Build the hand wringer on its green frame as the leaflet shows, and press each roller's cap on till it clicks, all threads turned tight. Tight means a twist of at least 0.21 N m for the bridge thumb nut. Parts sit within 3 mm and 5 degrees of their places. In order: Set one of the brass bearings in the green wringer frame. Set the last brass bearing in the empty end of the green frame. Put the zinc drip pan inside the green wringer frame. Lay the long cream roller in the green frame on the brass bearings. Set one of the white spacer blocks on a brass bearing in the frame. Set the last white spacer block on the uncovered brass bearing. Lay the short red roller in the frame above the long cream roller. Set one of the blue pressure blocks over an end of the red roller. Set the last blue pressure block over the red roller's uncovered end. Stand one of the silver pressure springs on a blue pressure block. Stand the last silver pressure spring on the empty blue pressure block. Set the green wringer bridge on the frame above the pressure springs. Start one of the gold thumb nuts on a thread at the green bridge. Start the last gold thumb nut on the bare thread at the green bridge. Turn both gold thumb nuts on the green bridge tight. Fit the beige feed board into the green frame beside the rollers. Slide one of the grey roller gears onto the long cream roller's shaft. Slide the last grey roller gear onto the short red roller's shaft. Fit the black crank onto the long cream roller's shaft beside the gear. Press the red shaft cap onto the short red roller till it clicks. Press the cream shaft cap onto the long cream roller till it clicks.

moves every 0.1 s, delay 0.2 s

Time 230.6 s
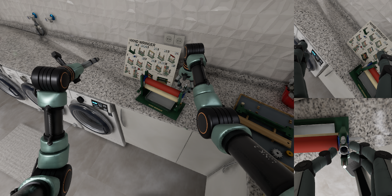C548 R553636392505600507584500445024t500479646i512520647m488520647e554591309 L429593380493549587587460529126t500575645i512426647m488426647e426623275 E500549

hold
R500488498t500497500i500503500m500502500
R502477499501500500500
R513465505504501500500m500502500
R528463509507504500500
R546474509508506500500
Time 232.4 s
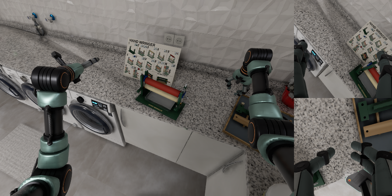C548 R625635383515597518562506422030t500476646i512523647m488522647e596595296 L429593380493549587587460529126t500575645i512426647m488426647e426623275 E500549

R558507466499508496500
R556505465500508496500
R553503467500507496500
R541501474500506497500
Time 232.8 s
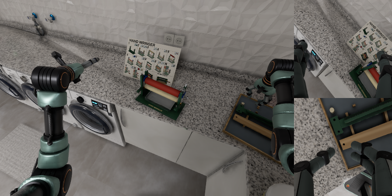C548 R650639370521596515553502415030t500476646i512523647m488522647e609594287 L429593380493549587587460529126t500575645i512426647m488426647e426623275 E500549

R526500483500504498500
R511499491
hold
hold
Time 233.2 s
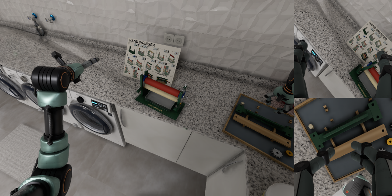C548 R666640361526596514546500411030t500476646i512523647m488522647e614592283 L429593380493549587587460529126t500575645i512426647m488426647e425623275 E500549

hold
hold
hold
R498499499
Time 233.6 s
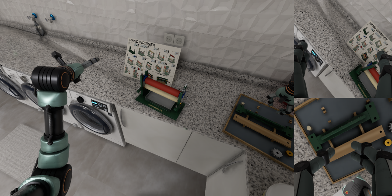C548 R666640361526596514546500411030t500476646i512523647m488522647e614592282 L429593380493549587587460529126t500575645i512426647m488426647e426623275 E500549

R497499499
hold
hold
hold
hold
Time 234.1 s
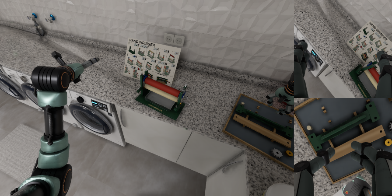C548 R665640361526596514546500411030t500476646i512523647m488522647e614592282 L429593380493549587587460529126t500575645i512426647m488426647e426623275 E500549

B505498496
B514494490
B524488482
R501502503 B534484475
B542479468
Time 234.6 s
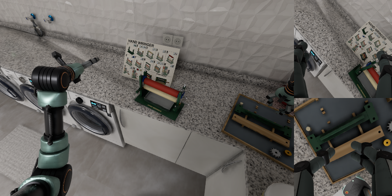C548 R666639362526595514546500411030t500476646i512523647m488522647e615592285 L429593381493549587587460529126t500575645i512426647m488426647e427623278 E500549

B549476463
B554473459
B558471456
B559470455
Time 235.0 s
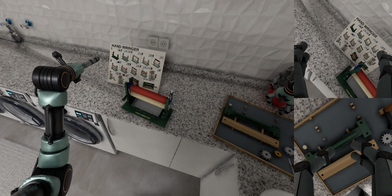C548 R665640362526596513546500411030t500476646i512523647m488522647e617592284 L429593380493549587587460529126t500575645i512426647m488426647e429622280 E500549

B558470455
B557471456
B555473458
B550475462
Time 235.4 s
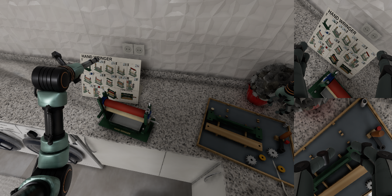C548 R665640361526596513546500411030t500476646i512523647m488522647e617592283 L429593380493549587587460529126t500575645i512426647m488426647e428623279 E500549

B544478466
B536482472
B526488480
B517492487
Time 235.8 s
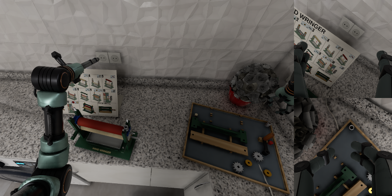C548 R665640360526596513546500411030t500476646i512523647m488522647e615592281 L429593379493549587587460530126t500575645i512426647m488426647e426622276 E500549

B507497494
hold
hold
hold
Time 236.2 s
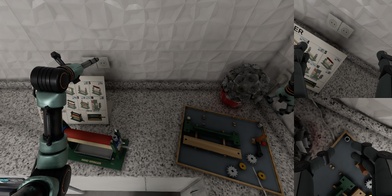C548 R665640360526596513546500411030t500476646i512523647m488522647e614592280 L428593379493549587587460530126t500575645i512426647m488426647e424622273 E500549

hold
hold
hold
hold
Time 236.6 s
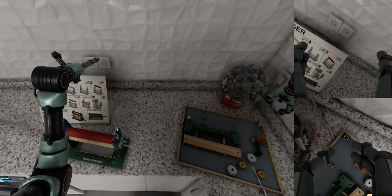C548 R666640361526596514546500411030t500476646i512523647m488522647e614592283 L429593380493549587587460529126t500575645i512426647m488426647e426623276 E500549

hold
hold
hold
R499501499 L499501500
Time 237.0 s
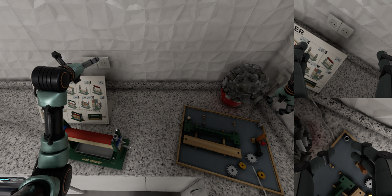C548 R665640361526596514546500411030t500476646i512523647m488522647e614592282 L429593380493549587587460529126t500575645i512426647m488426647e426623275 E500549

R499507500e498507503 L499507500e501507501
R499514499e499516502 L499515499e501516501
R499521499e499522502 L499522498e501522500
R499525498e498523502 L499526498e501524498
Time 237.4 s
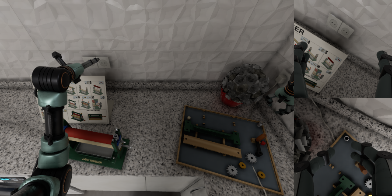C548 R665641361526596513546500411030t500476646i512523647m488522647e614593282 L429593380493549587587460529126t500575645i512426647m488426647e426624275 E500549

R498525498e498523502 L499526499e501523498
R499521498e498522502 L499522499e501522500
R499519499e499520502 L499520499e501521502
R499519499e499521502 L499520498e501521501
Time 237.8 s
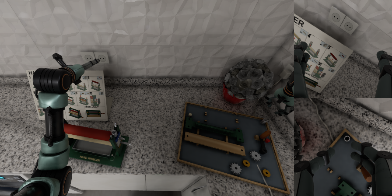C548 R665642361526596513546500411030t500476646i512523647m488522647e614594282 L429595380493549587587460529126t500575645i512426647m488426647e426624274 E500549

R499520499e499521502 L499521499e501521501
R499519499e499521502 L499520499e500521502
R499514498e500520502 L499515499e500519505
R499506498e500512502 L499507498e500512505
